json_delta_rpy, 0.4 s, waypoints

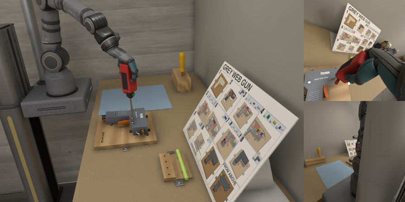R 386 -309 220, 5 4 -100, 71 -71 1, 36, tips 12 17 104, 17 65 105, 3 65 105. Base. Camera 399 -1211 535, 7 90 -42, 99 -10 -6

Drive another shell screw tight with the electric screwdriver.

{"arm": {"position": {"x": 0.0, "y": 0.5, "z": -6.9}, "rotation": {"roll": 0.2, "pitch": 0.2, "yaw": 0.0}, "grip": 0.26, "thumb": {"thumb_x": 3.5, "thumb_y": 34.1, "thumb_z": -13.1}, "index": {"index_x": -0.2, "index_y": -17.4, "index_z": -4.1}, "middle": {"middle_x": 0.7, "middle_y": -16.6, "middle_z": -4.8}}, "base": {"forward": 0.1, "left": 0.1, "turn_left": 0.0}}
